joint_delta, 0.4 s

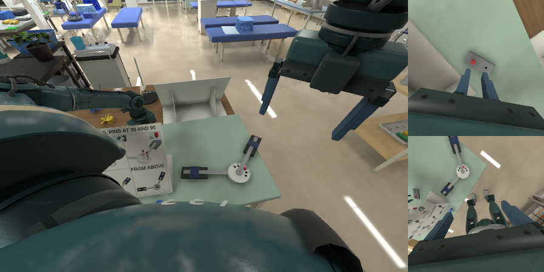R joints 109 14 -77 101 -68 103 -89, 352 4 466, 0 0 -100, 0 -100 0, 110. L joints 54 78 -85 82 86 -59 86, 375 529 85, 0 1 -100, 99 -15 0, 26. Torso joints 481. Base. Head 31 49. Camera 96 41 646, 56 34 -75, 52 -85 0

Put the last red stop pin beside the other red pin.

L477490494467508527502500 B500500500 E500499
